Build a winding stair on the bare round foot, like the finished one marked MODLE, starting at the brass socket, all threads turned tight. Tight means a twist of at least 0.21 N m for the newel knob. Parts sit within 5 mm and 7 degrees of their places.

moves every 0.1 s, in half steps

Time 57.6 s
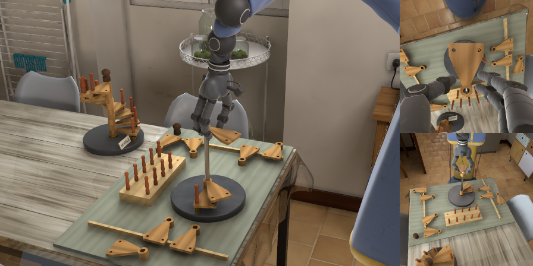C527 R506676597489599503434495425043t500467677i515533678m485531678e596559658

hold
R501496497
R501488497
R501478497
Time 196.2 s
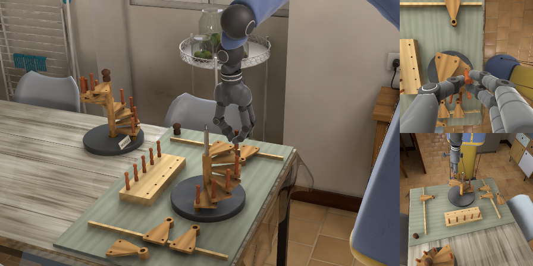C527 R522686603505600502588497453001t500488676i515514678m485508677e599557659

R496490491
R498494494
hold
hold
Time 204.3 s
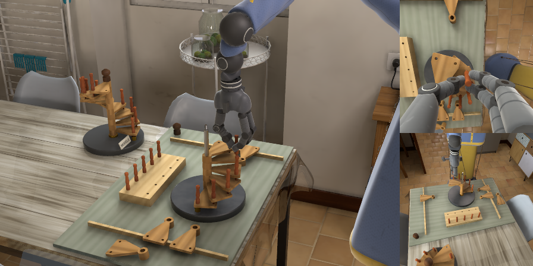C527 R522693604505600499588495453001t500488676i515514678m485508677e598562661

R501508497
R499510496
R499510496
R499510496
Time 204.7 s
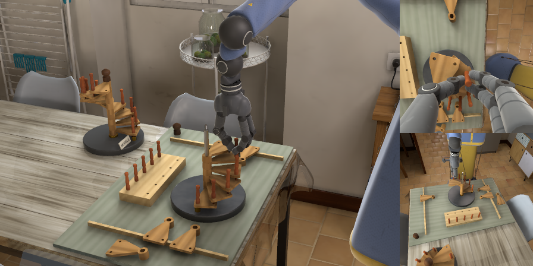C527 R522696604505600499588495453001t500488676i515514678m485508677e597564662

R502508496
R502508496
R501506497
hold
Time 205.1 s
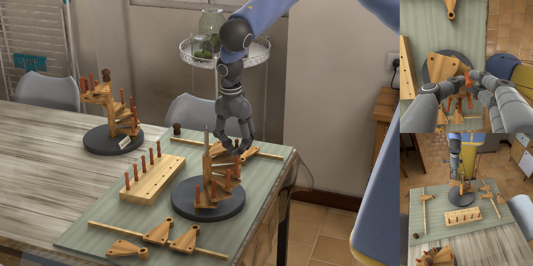C527 R522698603505600499588495453001t500488676i515514678m485508677e596566662

hold
hold
R501494497
R501490497
hold
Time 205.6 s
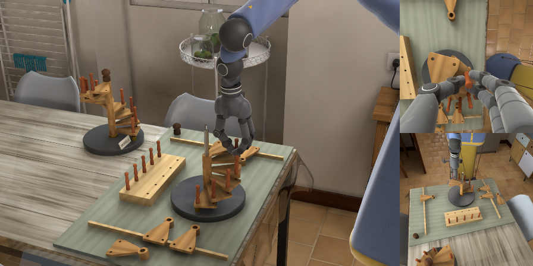C527 R522697604505600499588495453001t500488676i515514678m485508677e597565662

hold
hold
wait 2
R501498497497500499500
R501498502492500498500
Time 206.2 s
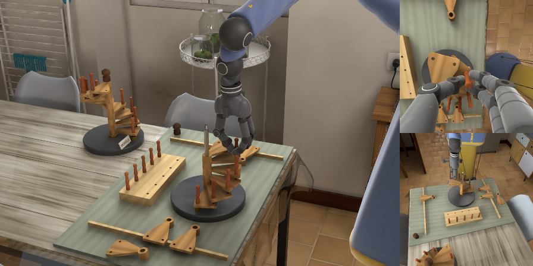C527 R522697603505600498588494453001t500488676i515514678m485508677e597565662

R501498504490500500500
hold
hold
R499500496
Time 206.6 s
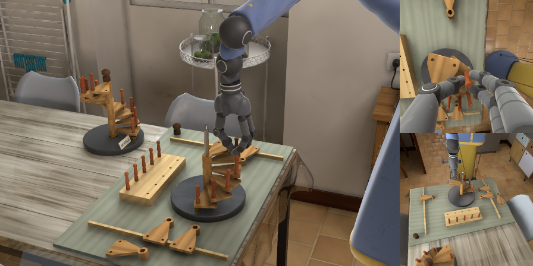C527 R522697604505600494588493453001t500488676i515514678m485508677e600567664

R501504497
R502506499
R502506496503500501500
R501498497500500500500
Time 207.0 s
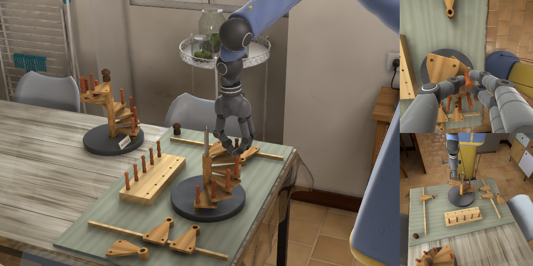C527 R522698604505600495588493453001t500488676i515514678m485508677e599568664

hold
R500496500
hold
hold
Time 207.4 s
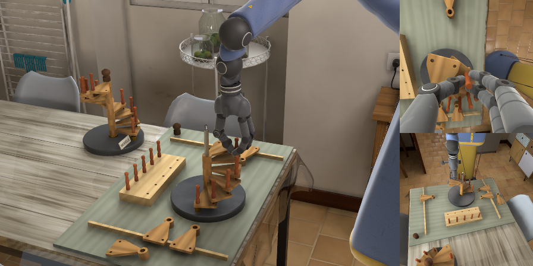C527 R522698604505600494588492453001t500488676i515514678m485508677e600568665

hold
R502488499
R502480499
R501472497
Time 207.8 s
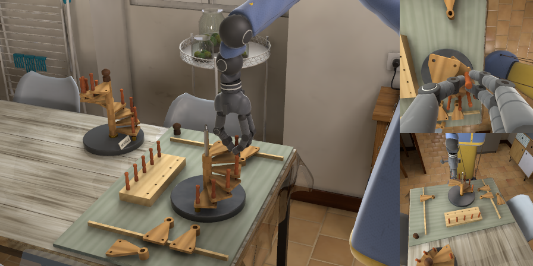C527 R522696605505600494588493453001t500488676i515514678m485508677e601567665

R499470496
R499470496
R500474493502500499500
R499480488506500498500
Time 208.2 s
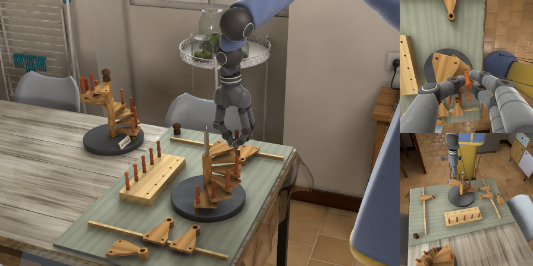C527 R522690604505600495588493453001t500488676i515514678m485508677e602564664

R498486482509500499500
R497492485506500498500
hold
hold
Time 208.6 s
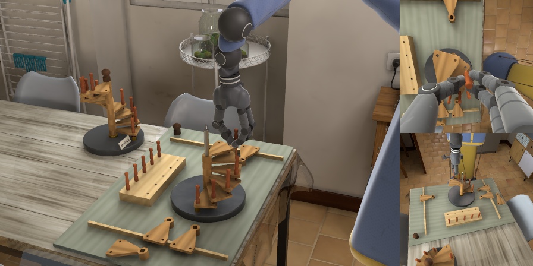C527 R522689602507600498588493453001t500488676i515514678m485508677e598562661

hold
hold
hold
hold
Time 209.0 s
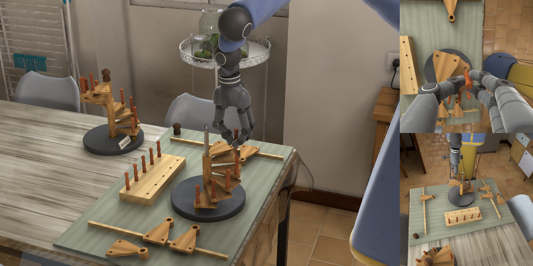C527 R522689602506600498588493453001t500488676i515514678m485508677e598562661

hold
R501498497503494501500
R502498496503488501500
R502498496502476499500e495492493
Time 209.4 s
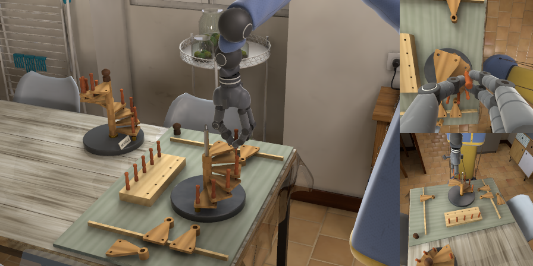C527 R522689602506600500591494458001t500488676i515514678m485508677e598561660

R502498496502466499500
R502498496502462499500
R505500497502464499500
R505500497500472500500
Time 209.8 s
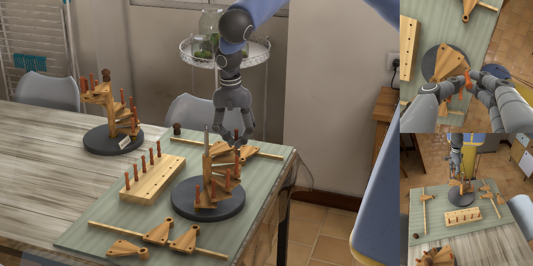C527 R522690602507600502598494483001t500488676i515514678m485508677e596559658

R502500496500482500500
R501498497500490500500
hold
hold
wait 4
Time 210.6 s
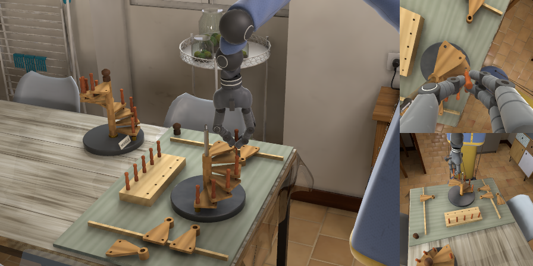C527 R523690602507600502599494490001t500488676i515514678m485508677e596559658

R501500497
R502504499
R501508502e501504504
R501508504
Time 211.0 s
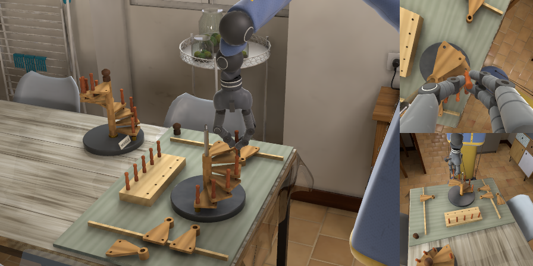C527 R523691603507600502599494490001t500488676i515514678m485508677e596559659

R499508503
R503510501
R502510499501500502500
R501508497
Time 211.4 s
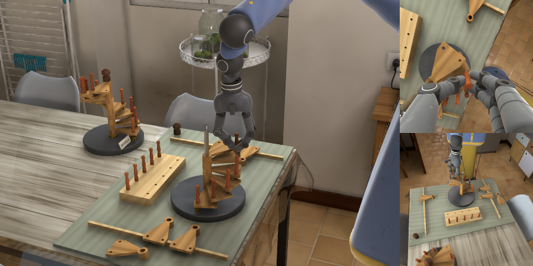C527 R523694603506600503599494490001t500488676i515514678m485508677e596560659

R501506494
R502506492
R502506489
hold
